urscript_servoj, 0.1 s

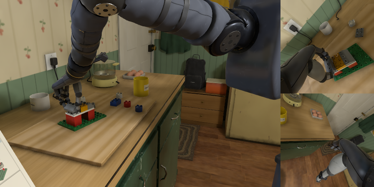R joints 74 56 -52 131 63 -100 63, 464 -208 252, 0 0 -100, 100 0 0, 96, tips 15 -12 123, 21 106 124, 4 106 125, -13 107 122, -28 104 102. L joints 28 108 -56 114 58 -34 63, 411 543 93, 1 -2 -100, -90 -43 0, 41, tips 15 -18 124, 23 -74 125, 6 -75 125, -10 -42 56, -22 -42 51. Torso joints 770. Base. Camera -374 703 390, 83 -46 -31, -49 -87 0
servoj([1.2880, 0.9718, -0.9088, 2.2857, 1.1051, -1.7525, 1.1013]) # right
rq_move(0) # right
set_thumb([0.015, -0.012, 0.123]) # right
set_index([0.021, 0.106, 0.124]) # right
set_middle([0.004, 0.106, 0.125]) # right
set_ring([-0.013, 0.107, 0.122]) # right
set_little([-0.028, 0.104, 0.102]) # right
servoj([0.4918, 1.8827, -0.9690, 1.9899, 1.0069, -0.5967, 1.0974]) # left
rq_move(145) # left
set_thumb([0.015, -0.018, 0.124]) # left
set_index([0.023, -0.074, 0.125]) # left
set_middle([0.006, -0.075, 0.125]) # left
set_ring([-0.010, -0.042, 0.056]) # left
set_little([-0.022, -0.042, 0.051]) # left
set_torso([0.770])
set_base([0.000, 0.000, 0.0000])

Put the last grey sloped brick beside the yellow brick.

servoj([0.4937, 1.8729, -0.9772, 1.9913, 0.9898, -0.5933, 1.1155]) # left
rq_move(184) # left
set_thumb([0.018, -0.052, 0.114]) # left
set_index([0.022, -0.056, 0.121]) # left
set_middle([0.005, -0.059, 0.120]) # left
set_ring([-0.010, -0.041, 0.057]) # left
set_little([-0.022, -0.041, 0.051]) # left
